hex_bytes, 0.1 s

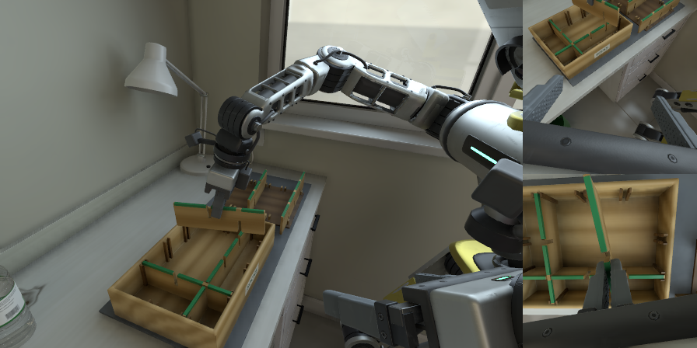R -78 339 473, -22 97 4, 17 0 99, 5. L 132 225 183, -34 65 68, 93 14 33, 110. Camera 492, 2 47 88, 100 -4 0

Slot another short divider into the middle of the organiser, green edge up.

82875E82B7DD7FA89EFFF800800800800800800000
